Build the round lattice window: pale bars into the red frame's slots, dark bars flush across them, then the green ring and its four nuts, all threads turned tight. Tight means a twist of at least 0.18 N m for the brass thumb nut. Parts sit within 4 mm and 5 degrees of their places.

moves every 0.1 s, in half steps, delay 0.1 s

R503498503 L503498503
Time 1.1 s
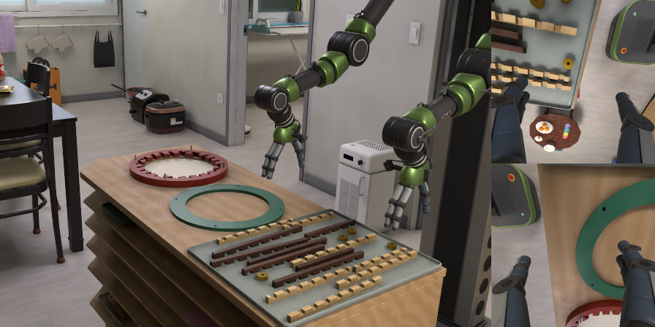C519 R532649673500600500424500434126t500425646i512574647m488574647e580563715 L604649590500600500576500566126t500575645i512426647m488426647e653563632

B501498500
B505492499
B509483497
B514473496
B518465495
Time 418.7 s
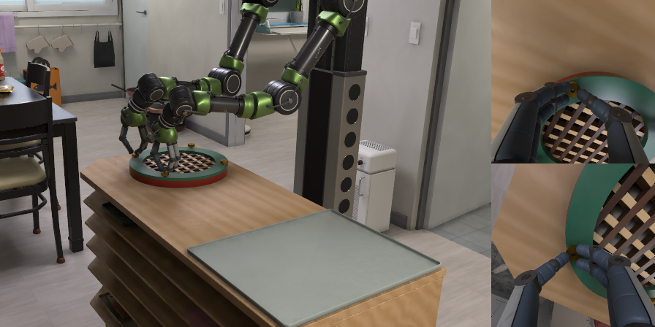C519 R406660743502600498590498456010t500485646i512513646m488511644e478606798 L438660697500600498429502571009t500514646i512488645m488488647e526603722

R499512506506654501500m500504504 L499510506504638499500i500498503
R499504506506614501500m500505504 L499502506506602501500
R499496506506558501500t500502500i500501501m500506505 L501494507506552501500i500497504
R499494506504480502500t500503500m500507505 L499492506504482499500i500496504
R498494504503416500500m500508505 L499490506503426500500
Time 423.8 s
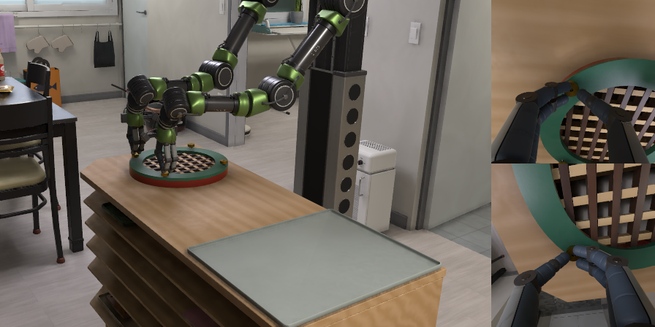C519 R406660743500600499546499411007t500486646i512509645m488511645e472600792 L438660698499600499446500584009t500514646i512489645m488486647e525601721

Rt500499500i500511504 Li500496504
R498516504500504500500i500511504m500506504 L500512503i500495504
R500516503i500511504m500507504 Li500494504m500501499
Rt500501500i500511504 Lm500502499
Rt500501500i500511504m500507503 Li500493504
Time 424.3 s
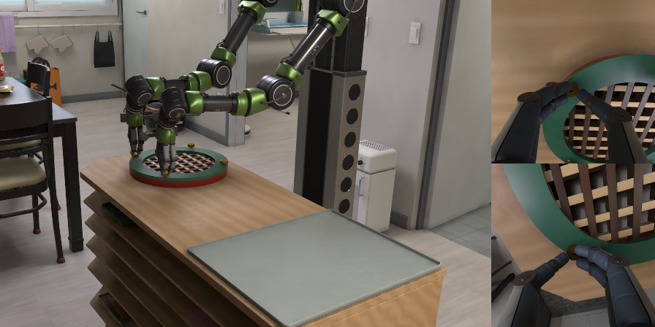C519 R406660743500600499543499410009t500486646i512512646m488511646e471600791 L438660698499600499448500585009t500514646i512489646m488486647e524601721

R500512503t500492500i500521503m500517503 L500508503t500508500i500484503m500494499
R501502502t500489500i500526502m500522502 L500498503t500511500i500478503m500489499
R500498500502476499500i500528502m500524502 L498494501502480499500i500476502m500488499
R502498493500430500500i500521501m500517501 L501494494502440499500i500476502m500493500
R502492493501388502500i500497499m500499499 L505496493500402500500i500490500m500498501
R506496498500362503500i500489499m500492499 L506496498500378503500i500504499
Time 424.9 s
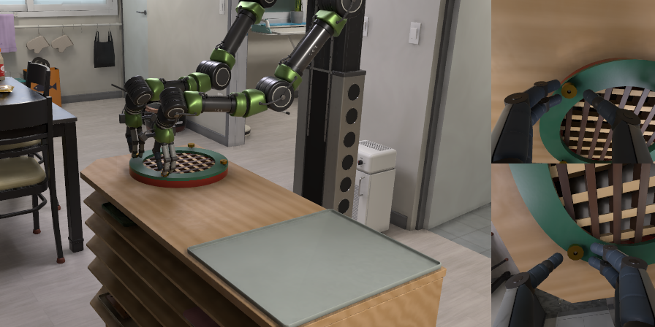C519 R405660742501600499567498426042t500475646i512537648m488533648e475604795 L437660697501600500429501570037t500525646i512466648m488475646e528604723

R507502502500356503500i500488499m500492499 L507502502500374503500i500510499
R503510503500360503500i500492499m500495499 L503510503500376503500i500509499m500501500
R498514501498386504500 L498514501500400503500
R496512501498428504500 L496514501500436503500
R500508500
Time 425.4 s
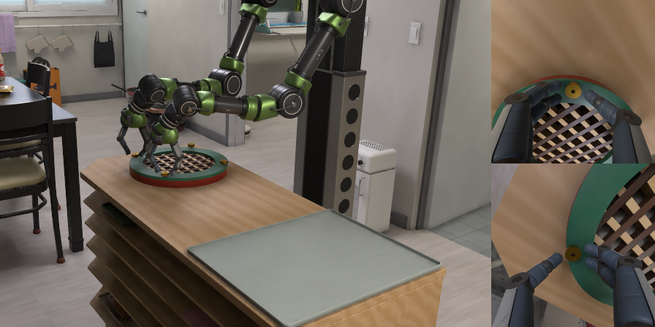C519 R406661742501600499600499498033t500475646i512524647m488525647e483611805 L438661697500600500400500505032t500525646i512475647m488476647e535610729

R503504500 L501504502
L504502502500498500500
L504500502
R501500502
hold
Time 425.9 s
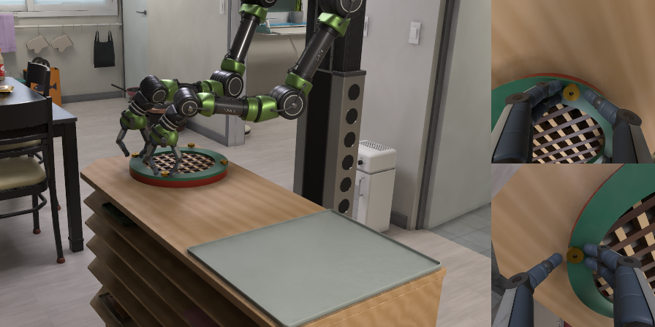C519 R406662742500600499600500507032t500475646i512524647m488525647e484612806 L437662697500600500400500497032t500525646i512476647m488476647e536610730

hold
hold
L503500500t500495500i500505500m500505500
L503500497t500494500i500511500m500511500
Li500506500m500505500
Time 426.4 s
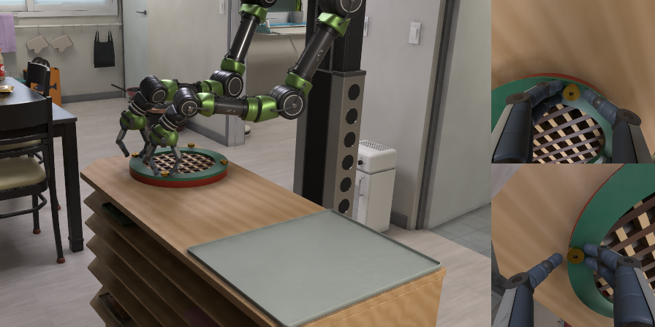C519 R405662742500600499600500507032t500475646i512524647m488525647e483612806 L437662697500600500400500497025t500522646i512479647m488479647e536610730

L502500499t500494500i500506500m500506500
Lt500499499i500501499m500502499
Lt500494498i500506498m500506498
Lt500490495i500509496m500510496
Lt500487495i500511496m500512496
Lm500512496
L501498502500502500500t500487495i500511496m500513495
L501498502500514500500
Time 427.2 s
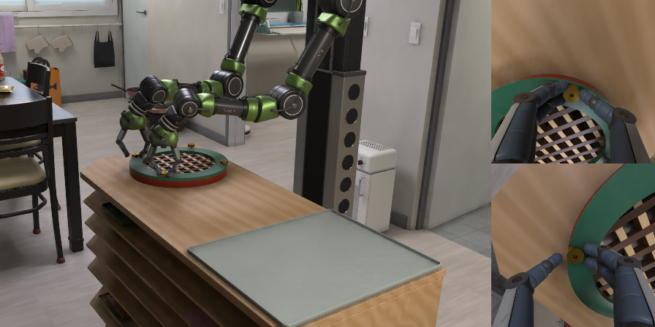C519 R406662742500600499600500507032t500475646i512524647m488525647e483612806 L438662697500600500400500497016t500517645i512485646m488483646e536610730

L501498502500528500500
L500498503500538500500t500488496i500510497m500512496
L500498503500542500500
L500498503500544500500
L500498503500542500500t500487494i500512495m500514495
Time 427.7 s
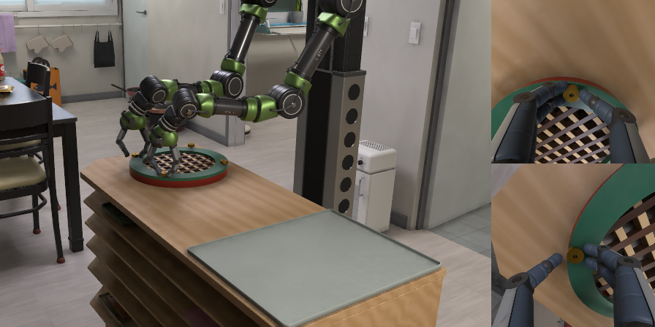C519 R406662742500600499600500507032t500475646i512524647m488525647e483612806 L437662697500600500403500523016t500517645i512485646m488483646e534609728

L500498503501532502500t500485494i500513495m500515495
Lt500484493i500514494m500516494
hold
hold
hold
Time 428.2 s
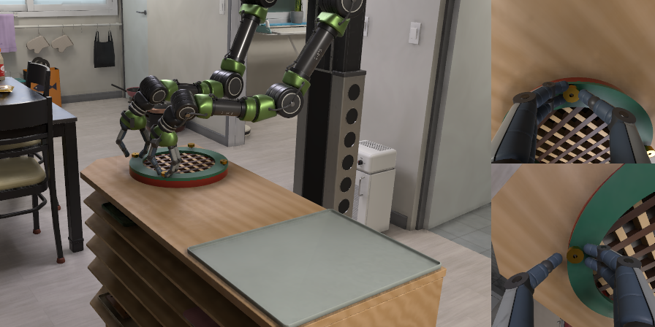C519 R406662742500600499600500507032t500475646i512524647m488525647e483612806 L437662697500600500406500534015t500516644i512485646m488483646e533608727

L501498504500514500500
L501498504500528500500
L501498504500538500500
L501498504500542500500
L501498504500544500500
L502498506500544500500
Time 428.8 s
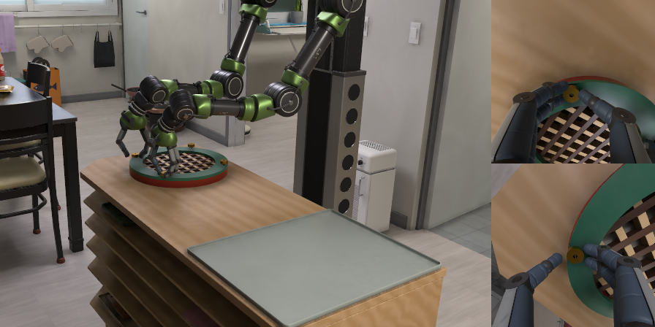C519 R406662742500600499600500507032t500475646i512524647m488525647e484612806 L437662697500600500414500552015t500516644i512485646m488483646e531606725

L502498506500532500500
hold
hold
L503498503
hold
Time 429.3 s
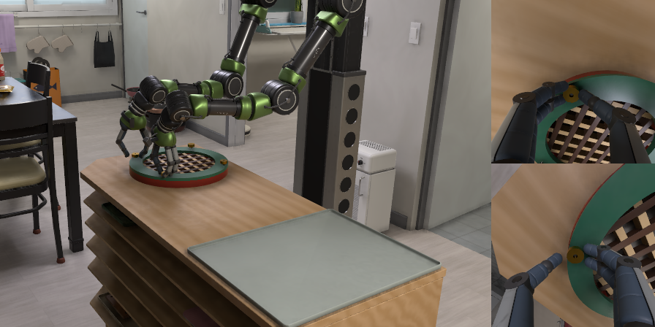C519 R406662742500600499600500507032t500475646i512524647m488525647e484612806 L437662697500600500424500565015t500516644i512485646m488483646e529605723

hold
L503498503500512500500
L504498505500524500500
L504498505500532500500
L504498505500536500500
L504498505500538500500
